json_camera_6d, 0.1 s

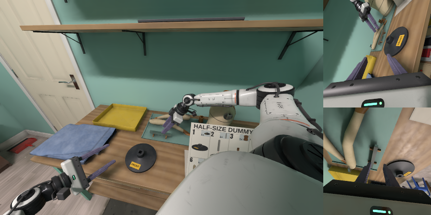R 17 137 694, -50 68 53, -11 56 -82, 46. L -261 233 537, 56 -23 80, 35 94 3, 75. Base. Head -47 33. Camera 594, 0 -84 -55
{"right": {"position": [0.017, 0.137, 0.694], "rotation": [0.859, 0.470, 0.204, -0.109, 0.557, -0.823], "gripper": 0.046}, "left": {"position": [-0.261, 0.233, 0.537], "rotation": [0.755, -0.262, -0.600, 0.348, 0.937, 0.028], "gripper": 0.075}, "base": [0.000, 0.000, 0.000], "head": [-0.819, 0.581]}

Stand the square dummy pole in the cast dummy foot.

{"right": {"position": [0.025, 0.149, 0.720], "rotation": [0.834, 0.531, 0.150, -0.196, 0.539, -0.819], "gripper": 0.046}, "left": {"position": [-0.260, 0.240, 0.557], "rotation": [0.720, -0.289, -0.631, 0.423, 0.904, 0.068], "gripper": 0.075}, "base": [0.000, 0.000, 0.000], "head": [-0.819, 0.581]}
